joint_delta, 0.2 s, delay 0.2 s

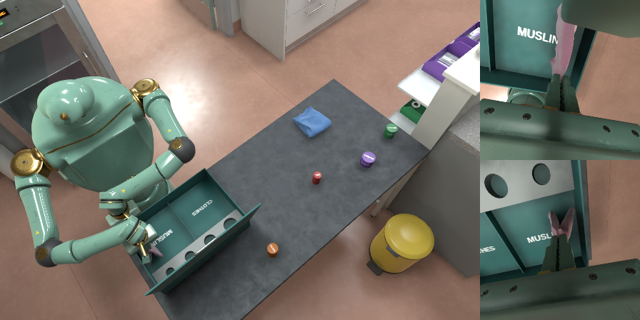R joints 79 23 -73 95 125 -132 -64, 469 -92 146, -6 -5 -100, 1 -100 5, 2. L joints 101 -3 -101 100 114 -92 131, 362 -94 146, 8 -5 -100, 0 -100 5, 3. Torso joints 333. Base. Camera 1035 23 1398, -44 26 -86, 62 78 -8

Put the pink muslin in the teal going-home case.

R498450473462475500517499 L472556492552447532492501 B500500500
